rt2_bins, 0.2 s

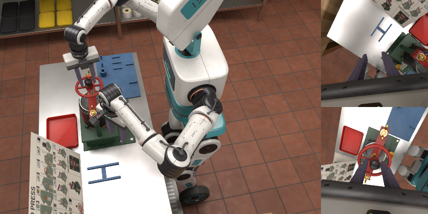R 488 -39 349, 0 0 -100, -98 -19 0, 42. L 400 220 304, 0 0 -100, 69 -72 0, 47. Base. Camera 387 879 1409, -13 -56 -82, -98 22 1

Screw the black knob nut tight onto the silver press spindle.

0 127 128 144 128 128 128 171 128 128 128 128 128 128 162 128 128 128
